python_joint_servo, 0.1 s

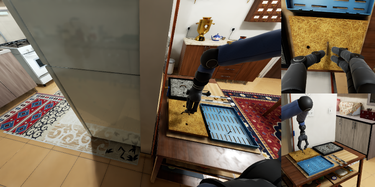R joints -31 121 19 130 -61 10 -9, 537 -452 114, 0 1 -100, -91 42 0, 18, tips 0 -21 177, 15 19 178, -15 19 178. Torso joints 589. Base. Camera 137 -26 655, 75 -16 -64, -22 -98 0
arm.servo_j([-0.543, 2.116, 0.324, 2.277, -1.057, 0.171, -0.155])
arm.gripper.move(0.018)
arm.move_thumb(0.000, -0.021, 0.177)
arm.move_index(0.015, 0.019, 0.178)
arm.move_middle(-0.015, 0.019, 0.178)
torso.move(0.589)
base.move(0.000, 0.000, 0.000)

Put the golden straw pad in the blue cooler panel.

arm.servo_j([-0.575, 2.120, 0.326, 2.268, -1.038, 0.153, -0.165])
arm.gripper.move(0.017)
arm.move_thumb(0.000, -0.020, 0.177)
arm.move_index(0.015, 0.018, 0.178)
arm.move_middle(-0.015, 0.018, 0.178)
